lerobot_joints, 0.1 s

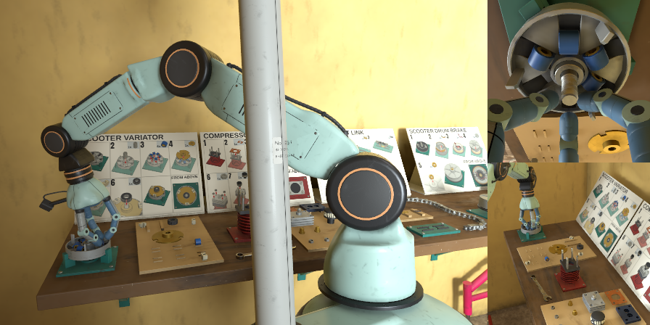R joints -46 47 67 -16 72 91, 416 391 62, -3 -24 -97, 78 -61 13, 16, tips 0 -19 146, 15 9 146, -10 6 143. Torso joints 254. Base. Camera -444 421 411, 88 -42 -20, -43 -90 1
{"j1.pos": -45.6, "j2.pos": 47.4, "j3.pos": 66.8, "j4.pos": -15.5, "j5.pos": 71.9, "j6.pos": 91.3, "grip.pos": 11, "thumb_x.pos": 0.0, "thumb_y.pos": -19.1, "thumb_z.pos": 146.5, "index_x.pos": 15.0, "index_y.pos": 9.4, "index_z.pos": 145.7, "middle_x.pos": -9.5, "middle_y.pos": 5.7, "middle_z.pos": 143.3, "t1.pos": 253.6, "forward.pos": 0.0, "left.pos": 0.0, "turn_left.pos": 0.0}

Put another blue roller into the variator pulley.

{"j1.pos": -45.8, "j2.pos": 45.6, "j3.pos": 66.2, "j4.pos": -15.2, "j5.pos": 74.3, "j6.pos": 91.2, "grip.pos": 13, "thumb_x.pos": 0.0, "thumb_y.pos": -19.0, "thumb_z.pos": 146.5, "index_x.pos": 17.5, "index_y.pos": 9.4, "index_z.pos": 146.6, "middle_x.pos": -11.6, "middle_y.pos": 6.7, "middle_z.pos": 143.7, "t1.pos": 253.6, "forward.pos": 0.0, "left.pos": 0.0, "turn_left.pos": 0.0}
